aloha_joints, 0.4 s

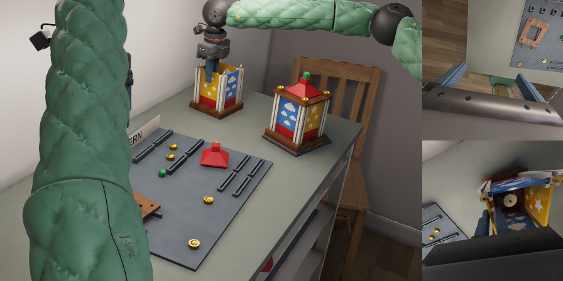R joints 112 43 -117 71 -71 85 29, 946 -430 122, 0 0 -100, -11 -99 0, 15. L joints 118 59 -90 105 111 -109 49, 687 361 340, 0 0 -100, 0 -100 0, 110. Torso joints 530. Base. Camera 216 852 709, 42 -77 -48, -85 -52 8
[2.067, 1.036, -1.572, 1.825, 1.929, -1.907, 0.850, 1.00, 1.958, 0.757, -2.041, 1.234, -1.245, 1.475, 0.506, 0.13, 0.530, 0.000, 0.000, 0.000]

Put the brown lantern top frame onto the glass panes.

[2.067, 1.036, -1.572, 1.825, 1.929, -1.907, 0.850, 1.00, 2.032, 0.726, -2.019, 1.208, -1.210, 1.568, 0.404, 0.41, 0.530, 0.000, 0.000, 0.000]
